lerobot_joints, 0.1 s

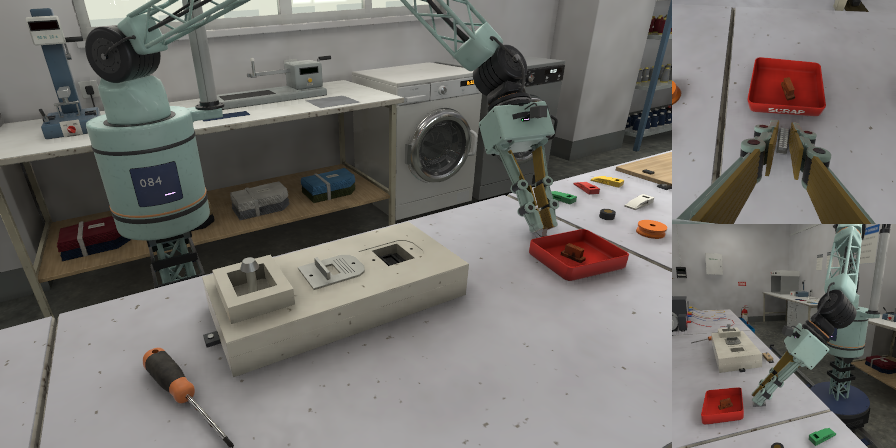R joints -49 64 71 -60 41 107, 878 683 37, 63 -15 -77, -23 -97 0, 18. Torso joints 146. Camera 1455 -29 461, -82 36 -45, 43 90 -5
{"j1.pos": -49.0, "j2.pos": 64.2, "j3.pos": 70.5, "j4.pos": -59.6, "j5.pos": 41.2, "j6.pos": 107.4, "grip.pos": 10, "t1.pos": 146.4}

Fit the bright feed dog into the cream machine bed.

{"j1.pos": -49.0, "j2.pos": 64.2, "j3.pos": 70.7, "j4.pos": -59.8, "j5.pos": 41.0, "j6.pos": 107.7, "grip.pos": 0, "t1.pos": 146.4}
